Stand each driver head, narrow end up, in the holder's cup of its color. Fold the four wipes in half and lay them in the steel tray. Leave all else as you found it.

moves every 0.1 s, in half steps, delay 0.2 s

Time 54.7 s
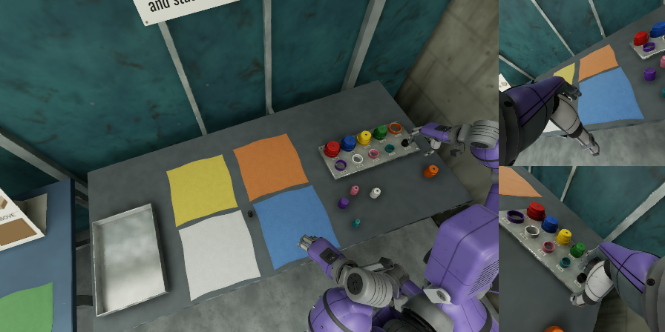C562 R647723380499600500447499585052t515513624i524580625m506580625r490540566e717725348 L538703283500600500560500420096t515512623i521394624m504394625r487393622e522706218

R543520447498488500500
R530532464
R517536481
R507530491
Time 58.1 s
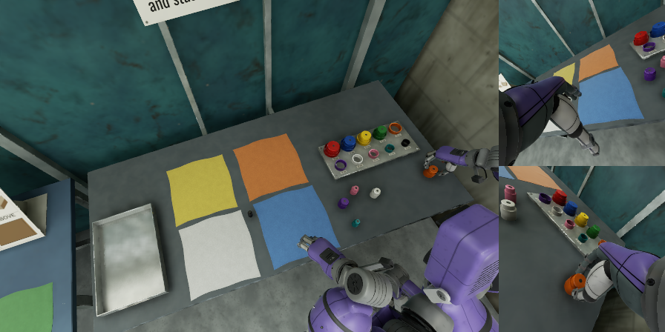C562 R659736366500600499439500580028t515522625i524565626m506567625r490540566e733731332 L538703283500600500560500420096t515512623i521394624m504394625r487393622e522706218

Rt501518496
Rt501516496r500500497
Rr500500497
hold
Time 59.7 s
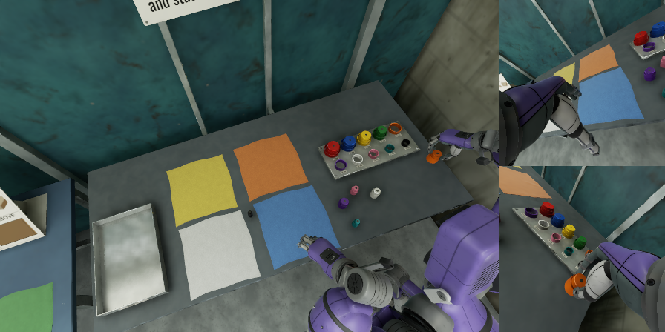C562 R654720377500600500446500584025t514525624i524564625m506566626r489543556e719725346 L538703283500600500560500420096t515512623i521394624m504394625r487393622e522706218

R469502576502516500500
R469500576502516500500t503522494
R469500576502516500500
R469500576502516500500
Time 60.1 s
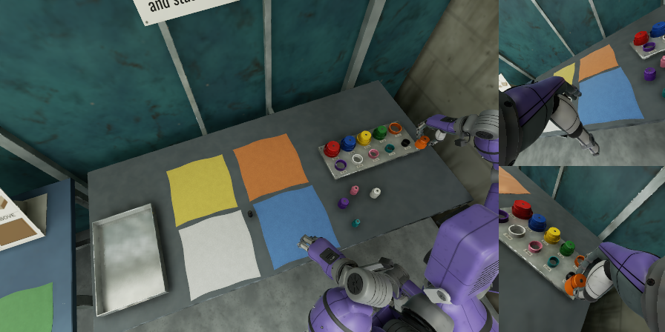C562 R648720393500600499456501590025t514525624i524564625m506566626r489543556e709723352 L538703283500600500560500420096t515512623i521394624m504394625r487393622e522706218

R469502576502516500500e451482519
R469502576502518500500
R471504574502520500500
R476514560502514500500
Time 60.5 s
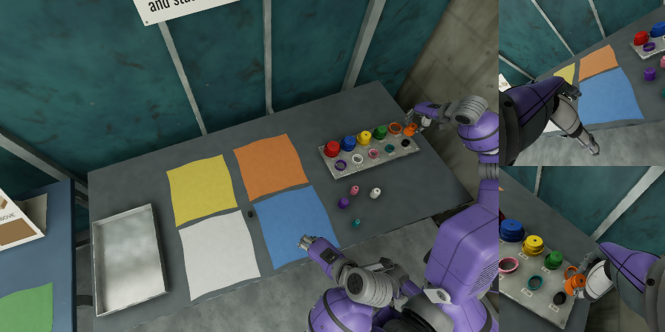C562 R642720409500600499467501594025t514525624i524564625m506566626r489543556e698720357 L538703283500600500560500420096t515512623i521394624m504394625r487393622e522706218

R484532537t504522493i499491497m499485493
R493540519502502500500
R498536506
R500524502
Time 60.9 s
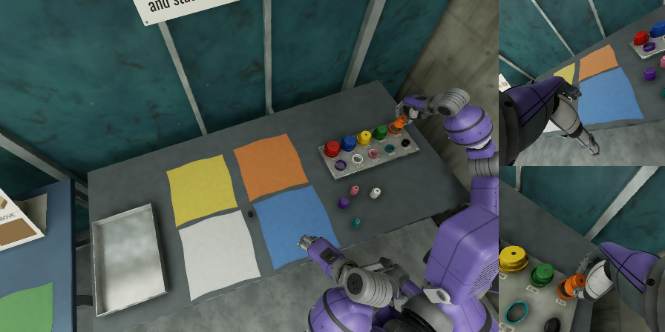C562 R638725418500600499473501596025t515525624i524564625m506566626r489543556e694721359 L538703283500600500560500420096t515512623i521394624m504394625r487393622e522706218

R500510500
hold
hold
hold
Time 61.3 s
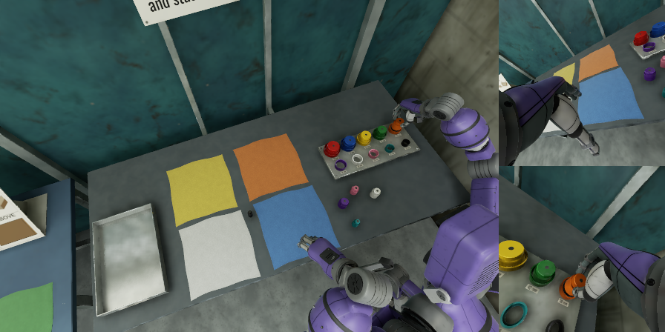C562 R638728418500600500473500596025t515525624i524565625m506566626r489543556e695722359 L538703283500600500560500420096t515512623i521394624m504394625r487393622e522706218

R500504500
R500508500
R500510500
R502508498
R502510498
R500510500
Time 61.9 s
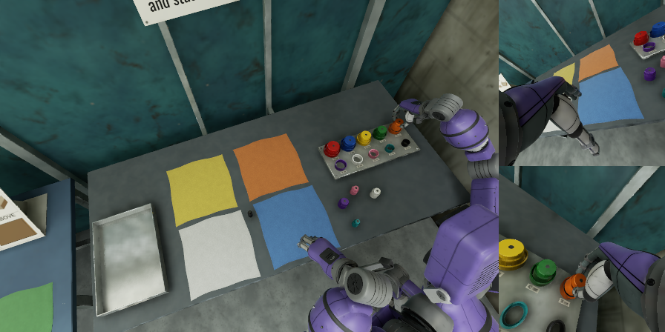C562 R638730418500600500473500596025t515525624i524565625m506566626r489543556e696723359 L538703283500600500560500420096t515512623i521394624m504394625r487393622e522706218

R500510500
R500510500
R500510500
R500508500
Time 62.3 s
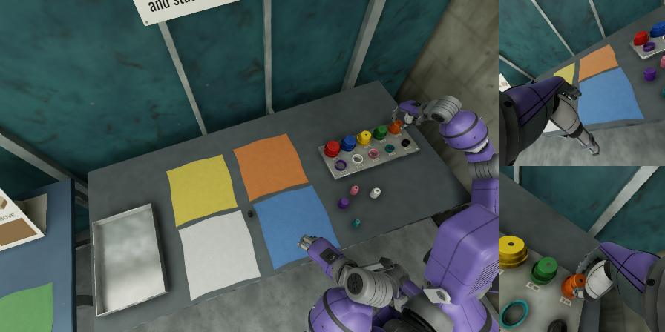C562 R638732418500600500473500596025t515525624i524565625m506566626r489543556e697724358 L538703283500600500560500420096t515512623i521394624m504394625r487393622e522706218

R500506500t502522494i499492498m500484493
R500506500
hold
R500500500
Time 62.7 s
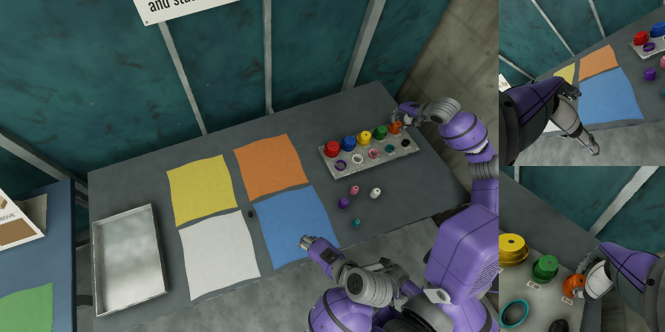C562 R638733418500600500473500596025t515525624i524564625m506566625r489543556e697725358 L538703283500600500560500420096t515512623i521394624m504394625r487393622e522706218

hold
hold
hold
hold
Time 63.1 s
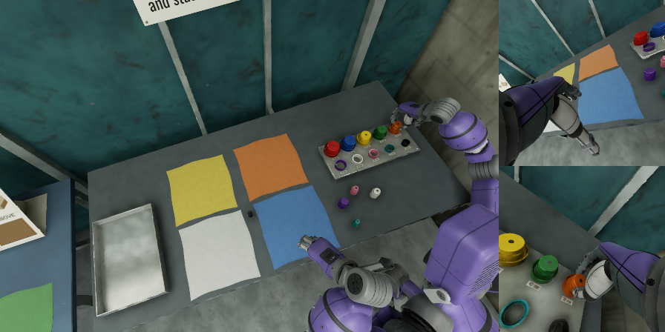C562 R638733418500600500473500596025t515525624i524564625m507566626r489543556e697725358 L538703283500600500560500420096t515512623i521394624m504394625r487393622e522706218

hold
Rt502515497i499495499m499489496
Rt500504499i500499500m500497499
Rt500499500i500501500m500501500
Rt500499500i500502500m500502500
Rt500498500i500502500m500503500
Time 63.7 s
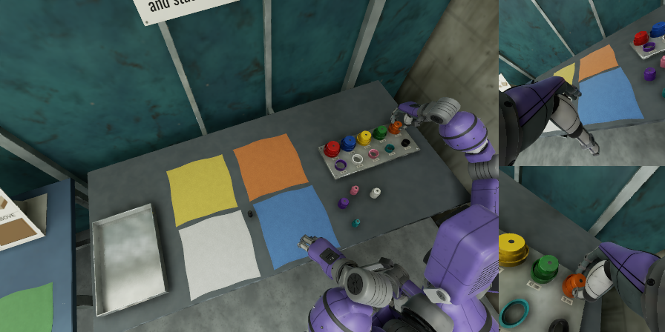C562 R638733418500600500473500596027t515524624i525565625m507566626r489543556e697725358 L538703283500600500560500420096t515512623i521394624m504394625r487393622e522706218

Rt500498500i500503500m500503500
Rt500494500i500507500m500507500r500499502
Rt500493500i499510500m500509500r501498506
Rt500495500r501498508
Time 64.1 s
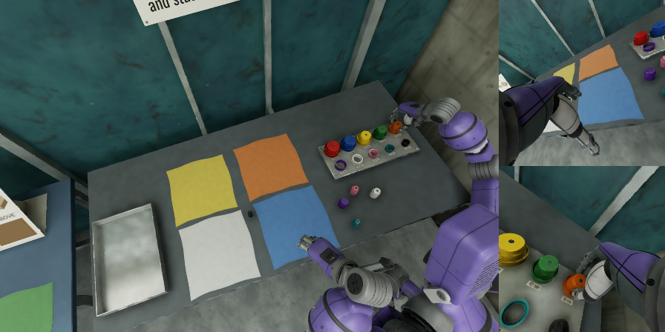C562 R638733418500600500473500596034t515521624i525569625m507570626r489543556e697725358 L538703283500600500560500420096t515512623i521394624m504394625r487393622e522706218

Rr501498506
Rr500499505
Rr500500503
hold
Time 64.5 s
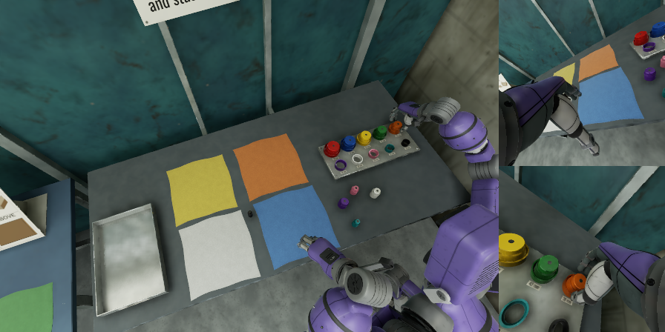C562 R638733418500600500473500596046t515516624i524577625m507578626r490540564e697725358 L538703283500600500560500420096t515512623i521394624m504394625r487393622e522706218

hold
R500488500i500501500
R500474500
R496460496
R489452489
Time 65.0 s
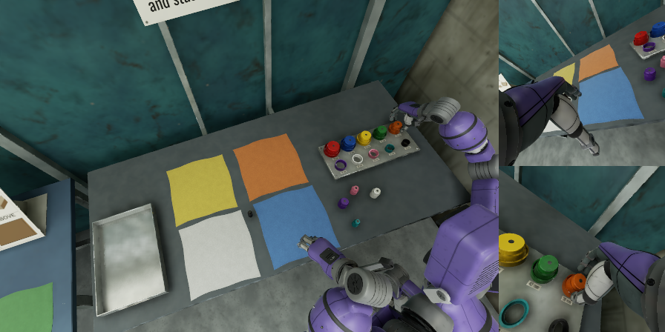C562 R638732418500600500473500596047t515516624i524577625m507578626r490540566e696724358 L538703283500600500560500420096t515512623i521394624m504394625r487393622e522706218

R474462468500494500500
R456478447500488500500
R448492435500486500500
R445498434500486500500
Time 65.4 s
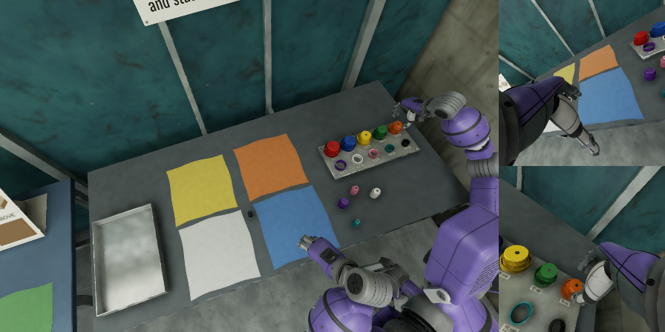C562 R634724413500600500471500596047t515516624i524578625m507578626r490540566e693720359 L538703283500600500560500420096t515512623i521394624m504394625r487393622e522706218

R443500434500484500500
R443500432500484500500
R443500432500486500500
R443500430498486500500
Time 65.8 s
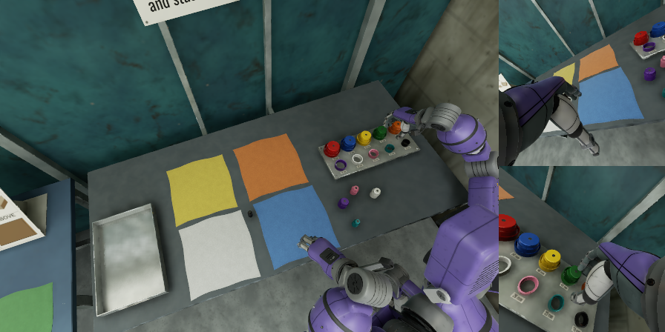C562 R623723400500600501461500592047t515516624i524578625m507578626r490540566e689720360 L538703283500600500560500420096t515512623i521394624m504394625r487393622e522706218

R443500432498486500500
R443502434498486500500
R445502434500486500500
R445500434500486500500
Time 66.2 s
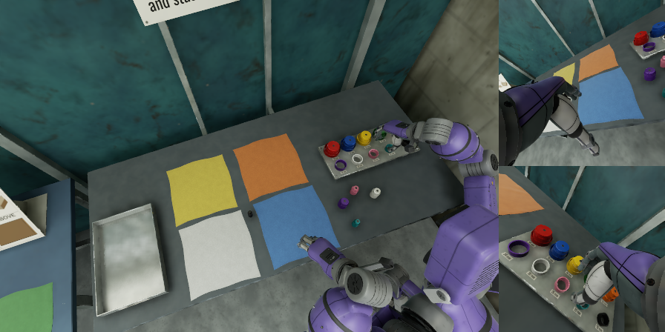C562 R611723385500600500452500587047t515516624i524578625m507578626r490540566e683719361 L538703283500600500560500420096t515512623i521394624m504394625r487393622e522706218

R443498432500486500500e460486501
R441498430498484502500e454484499
R443500430498484502500e454488499
R445502434498486500500e448490498
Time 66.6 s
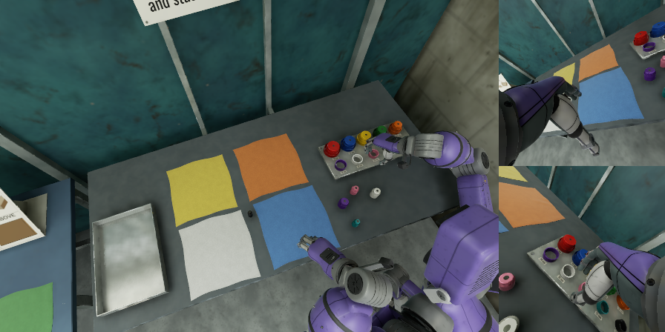C562 R599723371500600501443499582047t515516624i524578625m507578626r490540566e674716361 L538703283500600500560500420096t515512623i521394624m504394625r487393622e522706218

R443500432500486500500e447482494
R443502434500486500500e443486492
R443500432500486500500e443486490
R445500434500486500500
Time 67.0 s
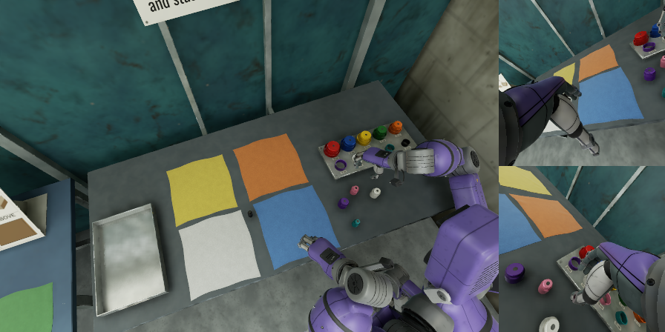C562 R588723357500600500435500576047t515516624i524578625m507578626r490540566e663714360 L538703283500600500560500420096t515512623i521394624m504394625r487393622e522706218

R445500434500484500500
R448506437500482500500
R459520451
R472532466498494502500
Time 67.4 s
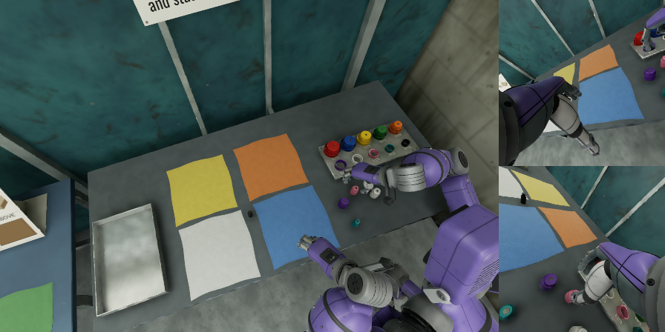C562 R576723343500600501427500568047t515516624i524578625m507578626r490540566e651711357 L538703283500600500560500420096t515512623i521394624m504394625r487393622e522706218

R485536481
R495530492
R498518498
hold
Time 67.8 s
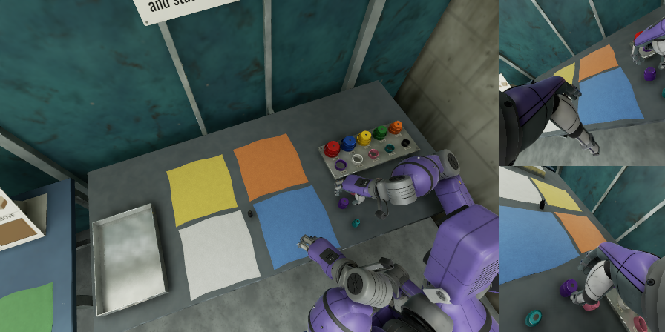C562 R571729336500600500424500565047t515516624i524578625m507578626r490540566e647714357 L538703283500600500560500420096t515512623i521394624m504394625r487393622e522706218

hold
hold
R502504500
R502510502
R502518502
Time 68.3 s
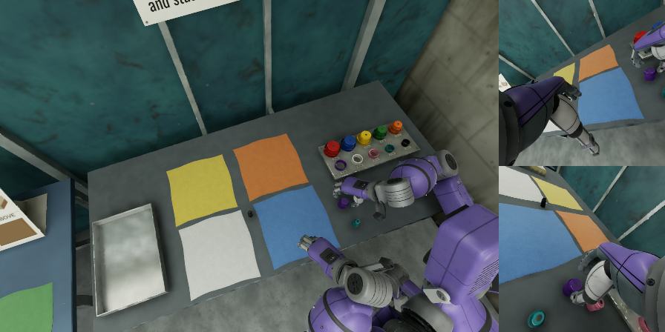C562 R571731336499600500424500565047t515516624i524578625m507578626r490540566e648715358 L538703283500600500560500420096t515512623i521394624m504394625r487393622e522706218

R502524500
R500522500
R500516500
hold
